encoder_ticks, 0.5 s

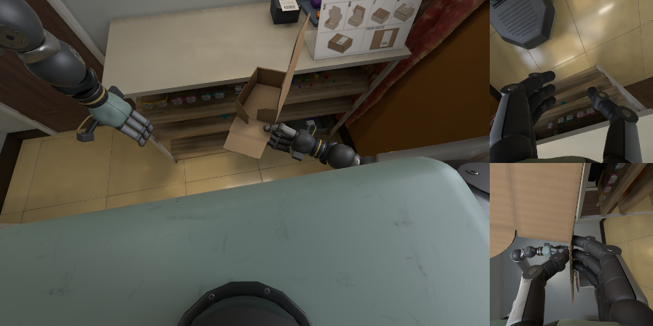R joints 52 76 -121 126 40 19 -136, 395 -137 868, 57 82 -3, -1 -3 -100, 0, tips 0 -8 144, 23 8 146, 0 7 145, -23 6 145. L joints 119 53 -119 124 -76 11 39, 435 267 906, -1 0 -100, 49 87 -1, 50, tips 0 35 145, 23 -34 147, 0 -33 147, -23 -33 146. Torso joints 664. Base. Head -10 69. Camera 109 -10 1365, 36 -6 -93, -17 -98 0
2645,2915,671,3485,2503,2261,504,0,0,-8,144,23,8,146,0,7,145,-23,6,145,3397,2655,696,3460,1179,2177,2488,50,0,35,145,23,-34,147,0,-33,147,-23,-33,146,664,0,0,2048,1934,2830

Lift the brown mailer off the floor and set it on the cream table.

2630,2903,677,3471,2512,2265,502,0,0,8,136,23,-6,138,0,-3,140,-23,-6,139,3387,2654,692,3458,1185,2166,2488,50,0,35,145,23,-34,147,0,-33,147,-23,-33,146,718,0,0,2048,1934,2830
